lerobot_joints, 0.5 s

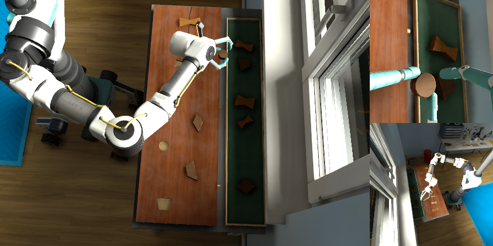R joints 100 23 -94 94 -110 52 -87, 661 146 84, 45 45 -77, 88 -34 32, 35, tips 0 -25 199, 18 10 198, -21 14 200. Torso joints 225. Base. Camera 660 -573 1377, -6 30 -95, 98 22 0
{"j1.pos": 100.5, "j2.pos": 23.3, "j3.pos": -94.1, "j4.pos": 93.8, "j5.pos": -110.1, "j6.pos": 51.6, "j7.pos": -86.5, "grip.pos": 20, "thumb_x.pos": 0.0, "thumb_y.pos": -25.3, "thumb_z.pos": 199.4, "index_x.pos": 17.6, "index_y.pos": 10.5, "index_z.pos": 198.4, "middle_x.pos": -21.5, "middle_y.pos": 14.1, "middle_z.pos": 199.6, "t1.pos": 225.2, "forward.pos": 0.0, "left.pos": 0.0, "turn_left.pos": 0.0}

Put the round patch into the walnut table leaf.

{"j1.pos": 101.1, "j2.pos": 48.9, "j3.pos": -95.5, "j4.pos": 112.6, "j5.pos": -106.3, "j6.pos": 49.4, "j7.pos": -94.8, "grip.pos": 11, "thumb_x.pos": 0.0, "thumb_y.pos": -20.8, "thumb_z.pos": 198.5, "index_x.pos": 18.2, "index_y.pos": 10.9, "index_z.pos": 198.0, "middle_x.pos": -17.5, "middle_y.pos": 7.1, "middle_z.pos": 198.6, "t1.pos": 225.1, "forward.pos": 0.0, "left.pos": 0.2, "turn_left.pos": 0.0}
